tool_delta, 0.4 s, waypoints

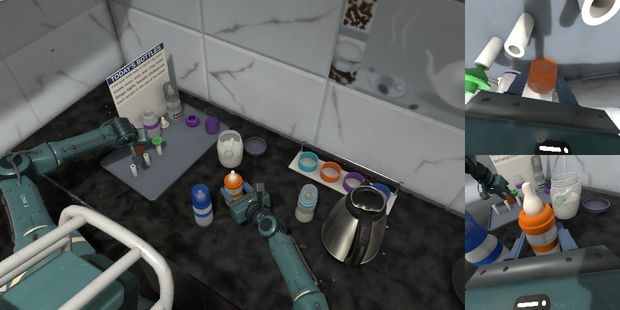R -20 929 650, -51 26 82, 85 0 52, 52. L -358 969 865, -8 86 50, -98 1 -18, 54. Base. Camera 998, -2 77 64, 100 2 0

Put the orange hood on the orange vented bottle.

R500501500500500500494 L500499500500500500494 B500500500
